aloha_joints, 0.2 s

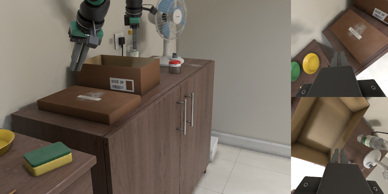R joints 4 20 37 -19 -47 -24, 356 -282 174, 18 -25 -95, 50 -81 31, 6. L joints 1 -15 76 17 -29 -50, 278 172 189, 54 -13 -83, -53 -82 -22, 7. Torso joints 639. Base. Camera -295 763 371, 47 -82 -33, -87 -49 -3
[0.022, -0.254, 1.319, 0.290, -0.505, -0.870, 0.09, 0.066, 0.343, 0.653, -0.337, -0.820, -0.419, 0.08, 0.639, 0.000, 0.000, 0.000]

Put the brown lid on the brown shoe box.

[0.034, -0.227, 1.293, 0.386, -0.492, -1.137, 0.11, -0.046, 0.290, 0.717, -0.432, -0.776, -0.408, 0.10, 0.639, 0.000, 0.000, 0.000]
